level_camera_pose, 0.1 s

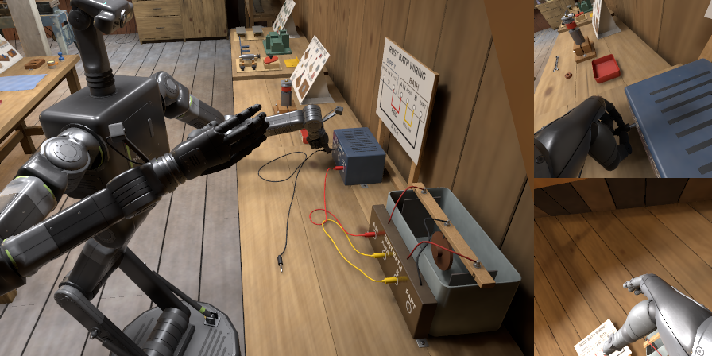R -71 316 688, 49 -9 87, 77 -43 -48, 96, tips 15 -12 123, 21 106 124, 4 106 125, -13 107 122, -28 104 102. L 218 796 1394, 38 92 -11, 12 -17 -98, 2, tips 18 -34 106, 19 -57 107, 7 -46 63, -10 -43 56, -22 -42 51. Base. Camera 840, -2 55 84, 100 3 0
R482579422549491587577457452096t500500500i500500500m500500500r500500500l500500500 L554699599538592489512483402002t500500500i500500500m500500500r500500500l500500500 B500500500

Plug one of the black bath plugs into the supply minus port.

L556699598539592489511483402000t502483491i504518488r500499499
